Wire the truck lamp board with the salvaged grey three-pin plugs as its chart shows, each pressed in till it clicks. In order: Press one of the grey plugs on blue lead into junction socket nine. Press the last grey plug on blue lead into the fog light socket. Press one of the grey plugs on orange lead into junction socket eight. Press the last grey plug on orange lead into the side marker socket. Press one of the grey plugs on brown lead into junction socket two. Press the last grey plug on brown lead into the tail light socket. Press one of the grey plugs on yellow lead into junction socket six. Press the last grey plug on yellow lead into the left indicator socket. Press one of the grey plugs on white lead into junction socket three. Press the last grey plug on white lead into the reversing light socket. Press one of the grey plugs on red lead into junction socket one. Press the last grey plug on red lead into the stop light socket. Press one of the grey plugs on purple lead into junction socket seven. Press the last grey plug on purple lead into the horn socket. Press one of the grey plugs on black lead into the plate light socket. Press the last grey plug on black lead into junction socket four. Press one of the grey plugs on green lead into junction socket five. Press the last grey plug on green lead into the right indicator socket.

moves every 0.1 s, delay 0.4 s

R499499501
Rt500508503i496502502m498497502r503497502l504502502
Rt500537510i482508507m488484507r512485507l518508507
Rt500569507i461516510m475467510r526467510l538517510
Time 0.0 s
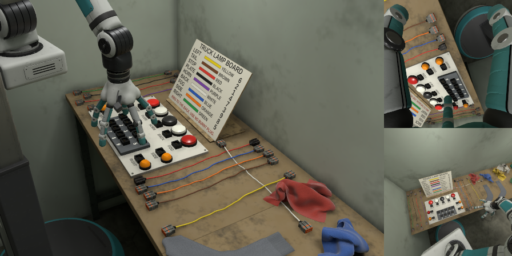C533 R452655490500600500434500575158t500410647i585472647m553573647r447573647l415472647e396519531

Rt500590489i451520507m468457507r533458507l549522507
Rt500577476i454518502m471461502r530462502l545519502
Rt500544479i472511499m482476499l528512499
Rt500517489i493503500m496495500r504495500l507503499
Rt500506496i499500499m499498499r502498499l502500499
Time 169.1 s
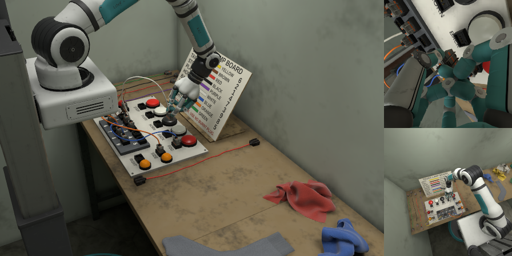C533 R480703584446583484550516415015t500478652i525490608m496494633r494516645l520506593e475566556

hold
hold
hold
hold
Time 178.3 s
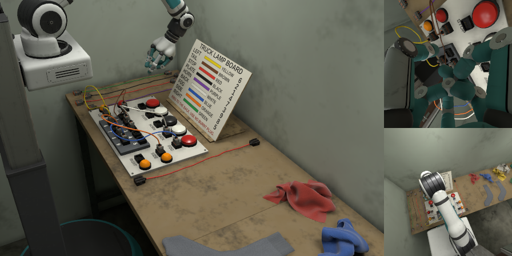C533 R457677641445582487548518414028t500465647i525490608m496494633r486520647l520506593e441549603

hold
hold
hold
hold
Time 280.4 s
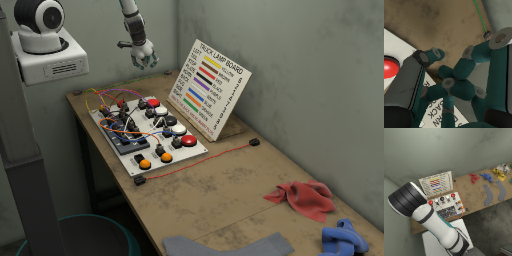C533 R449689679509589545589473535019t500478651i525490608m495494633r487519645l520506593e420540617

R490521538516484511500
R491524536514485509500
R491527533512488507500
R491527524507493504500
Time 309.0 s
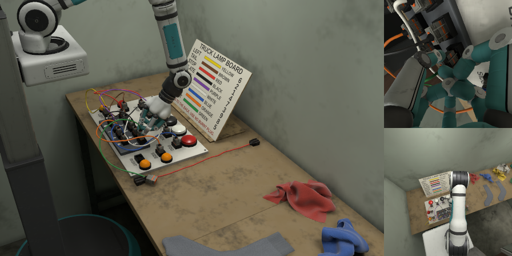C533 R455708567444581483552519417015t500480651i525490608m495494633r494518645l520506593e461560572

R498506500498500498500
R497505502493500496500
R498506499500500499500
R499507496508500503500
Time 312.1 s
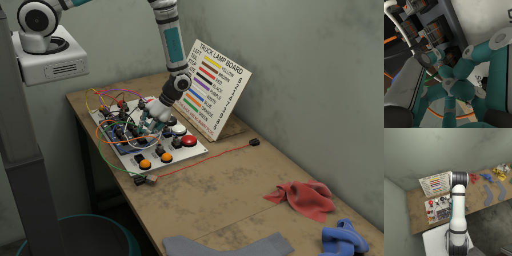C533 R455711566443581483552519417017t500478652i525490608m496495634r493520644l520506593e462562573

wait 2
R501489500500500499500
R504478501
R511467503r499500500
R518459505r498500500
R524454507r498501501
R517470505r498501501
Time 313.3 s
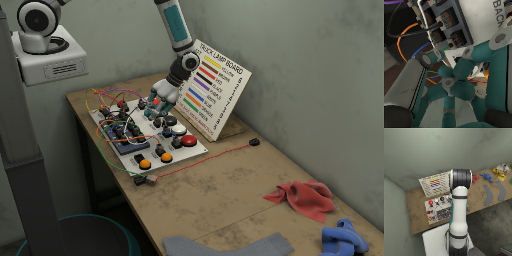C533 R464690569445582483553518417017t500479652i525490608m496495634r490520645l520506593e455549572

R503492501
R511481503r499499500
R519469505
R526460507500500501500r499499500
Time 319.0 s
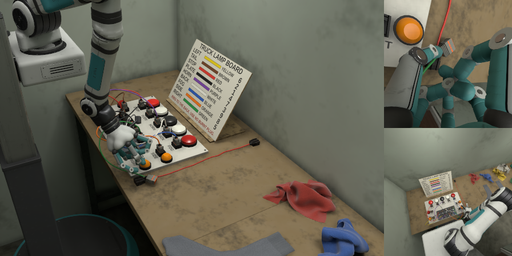C533 R457709516554582481491483402023t500472652i525490608m496495634r486519645l520506593e445560513

R513499498t500499500 B489509500
R512499499t500499500 B489508500
R512500499t500499500 B490507500
R510500498t500499500 B491507500
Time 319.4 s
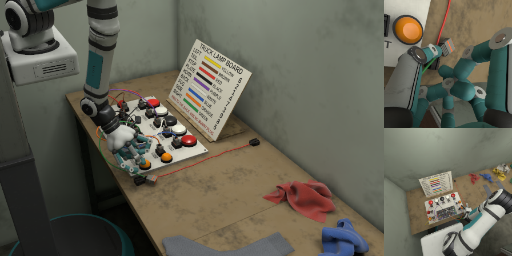C533 R457709516554582481491482402024t500471652i525490608m496495634r486519645l520506593e440558517

R508499499t500499500 B493505500
R505499500t500499500 B495504500
R503499500t500499500
Rt500499500
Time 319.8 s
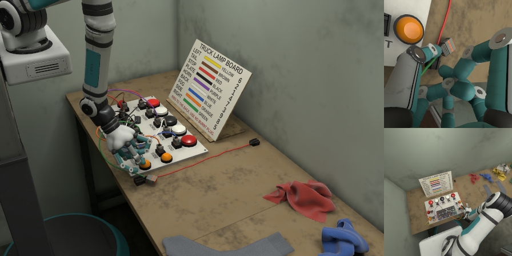C533 R457709516554582481491483402024t500470652i525490608m496495634r486519645l520506593e436558521

Rt500499500
Rt500499500
R499500500t500499500
Rt500499500
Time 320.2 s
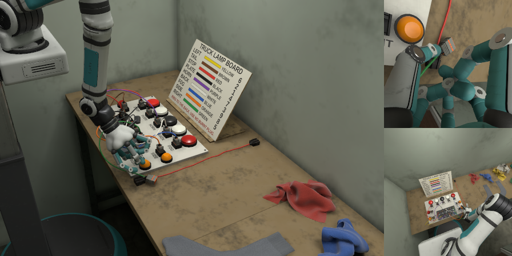C533 R457709516554582481491483402025t500469652i525490608m496495634r486519645l520506593e433557522

Rt500499500
Rt500499500
Rt500499500
Rt500499500
Rt500499500
R501502500t500497496r500501501
R506508498501499499500
R510513497501499498500t500500496
R511516496
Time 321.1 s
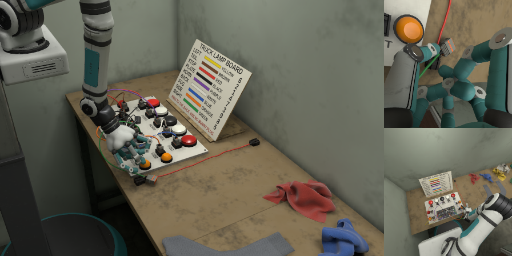C533 R457709516554582481491483402027t500466652i525490608m496495634r486519645l520506593e433557522

R511516497501499499500
R509515498
R505512498500500499500
R502506499
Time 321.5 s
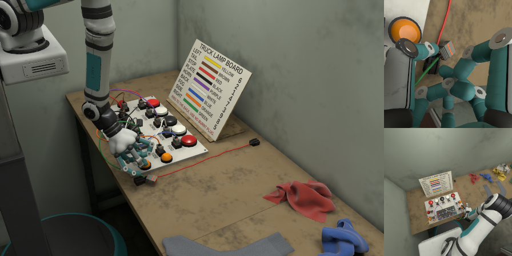C533 R460714515556581482492484402028t500465647i525490608m496495634r486520646l520506593e436563521

hold
hold
hold
hold
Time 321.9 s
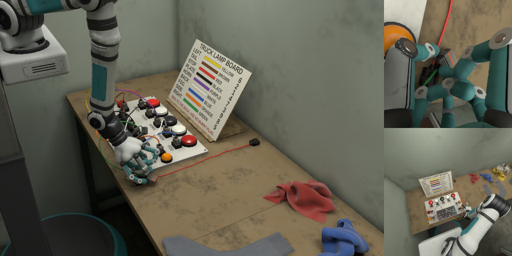C533 R464720514557581483492484402028t500466647i525490608m496495634r486520646l520506593e437568520

Rt500513501r504493500
Rt500513502r509486492
Rt500515500r510486491
Rt500519495r510487491
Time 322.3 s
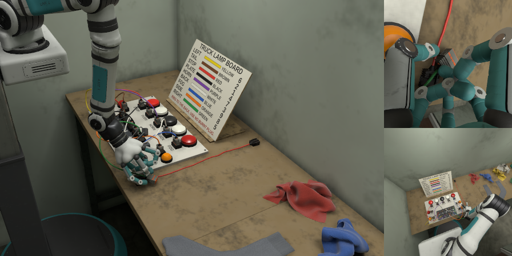C533 R464720514557580483492484402028t500466647i525490608m496495634r486520646l520506593e437568520

Rt500521493r508486490
Rt500523492r506485490
Rt500525489r505483489
Rt500524488r506481489
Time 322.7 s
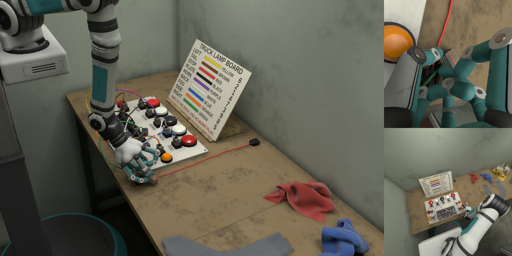C533 R464720514557580483492484402016t500474650i525490608m496495634r492514643l520506593e437568520

Rr507479487
Rt500520489
hold
hold
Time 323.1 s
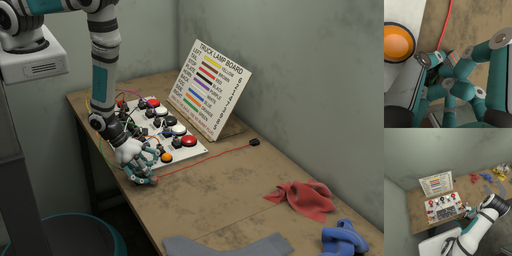C533 R464720514557580483492484402015t500482650i525490608m496495634r492520645l520506593e437568520

R500488500
R502476499500501501500
R506467499500503503500
R509464498500507505500
R510472497502515507500
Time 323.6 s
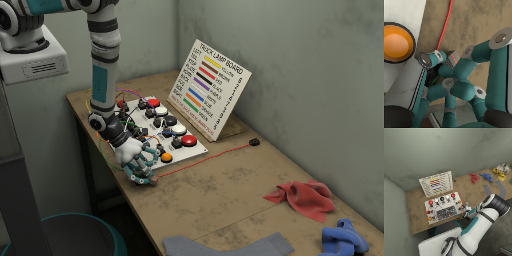C533 R464720514557580483492484402015t500482650i525490608m496495634r493520645l520506593e437568520

R509482498505523509500
R509487499507526509500
R509489499511528507500
R508490498513529504500
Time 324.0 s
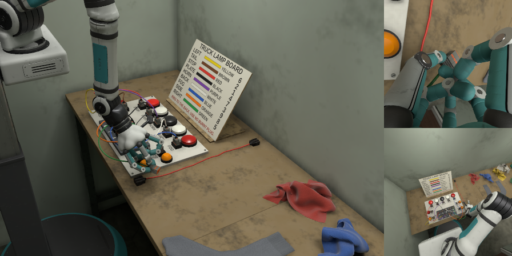C533 R467706513551583479485484402015t500482650i525490608m496495634r493520645l520506593e433554526

R506492498513525502500
R503494499512521501500
R501495498512519500500
R501496497512519499500
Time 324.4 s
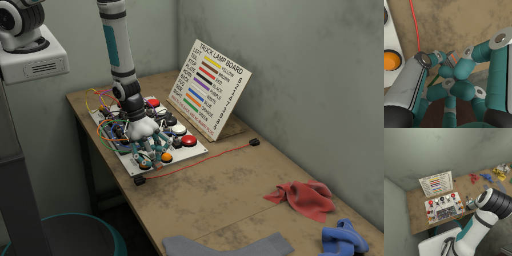C533 R471701512531592474448493415015t500482650i525490608m496495634r493520645l520506593e431544536

R500496498513520498500
R501494499514520498500
R498495499516521498500
R494499501518523498500
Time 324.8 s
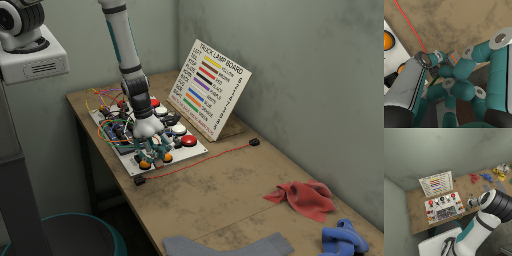C533 R472699512523596483424507436015t500482650i525490608m496495634r493520645l520506593e429542535

R491502503519525498500
R490504504521527497500
R490505504523529495500
R489505504523530494500
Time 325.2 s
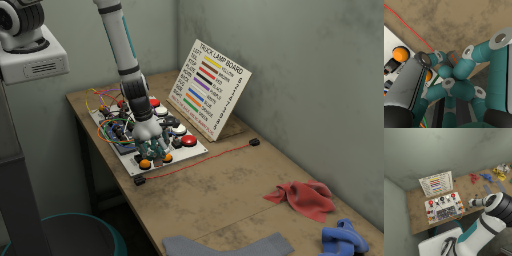C533 R472697512523597498408521467015t500482650i525490608m496495634r493520645l520506593e426541531

R489505504523530494500
R489507506523531493500
R489507508522532493500
R490507509520532493500
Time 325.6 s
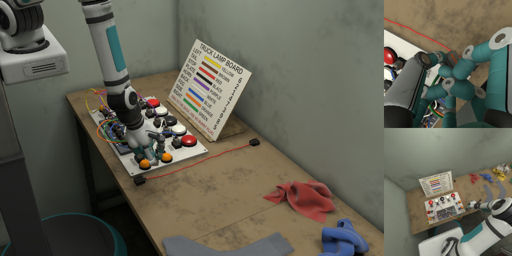C533 R469699514532593519406529516015t500482650i525490608m496495634r493520645l520506593e423544522

R489507511519531493500
R484511521513522495500
R479516532505510498500
R477514539501503499500
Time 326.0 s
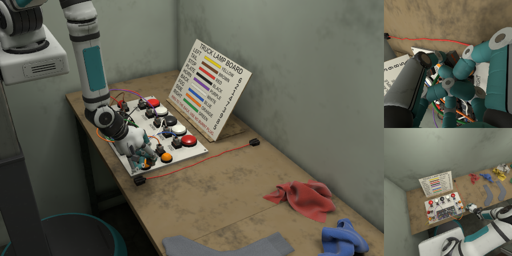C533 R465702517552580528429523566015t500482650i525490608m496495634r493520645l520506593e420550511

R478508540
R481503534
R486501525
R492500514
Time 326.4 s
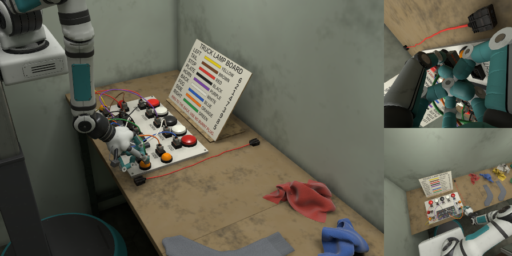C533 R458707527564573524451515586015t500482650i525490608m496495634r493520645l520506593e423559507

hold
hold
hold
R498504499501501499500
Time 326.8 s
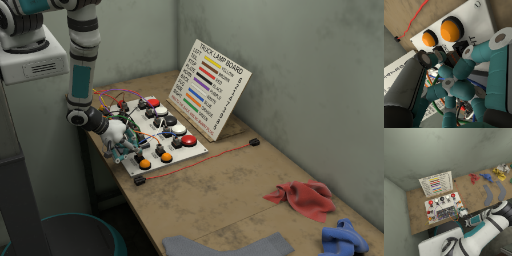C533 R451709540564573524451515586015t500482650i525490608m496495634r493520645l520506593e429565510

R498508498
R499507498500501499500
R499505499
R499504500
